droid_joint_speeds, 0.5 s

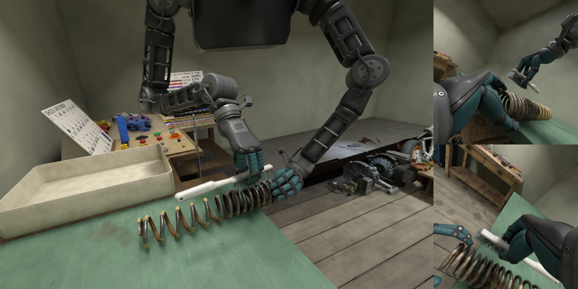R joints -10 18 -31 122 -5 -66 24, 398 -91 941, 4 1 -100, 97 24 4, 12, tips 16 32 124, 24 59 126, 7 59 125, -10 43 56. L joints 34 22 -122 70 -94 -75 -154, 335 -20 860, 28 -93 -22, -84 -13 -52, 78, tips 16 0 125, 21 -93 126, 4 -93 125, -13 -94 122. Torso joints 523. Base. Camera 810 -206 1182, -93 11 -35, 14 99 -7

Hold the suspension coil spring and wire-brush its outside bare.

[0.03, -0.02, 0.00, -0.03, 0.01, -0.01, -0.01, 1.00, 0.001, 0.002, -0.001, 0.001, 0.002, 0.000, -0.001, 0.002, 0.001, 0.000, 0.000, 0.000, 0.01, 0.01, 0.01, 0.03, 0.02, 0.03, 0.03, 0.53, -0.001, -0.011, 0.000, -0.002, 0.009, 0.000, 0.000, 0.006, 0.000, 0.000, 0.015, 0.000, 0.000, 0.000, 0.000, 0.000]
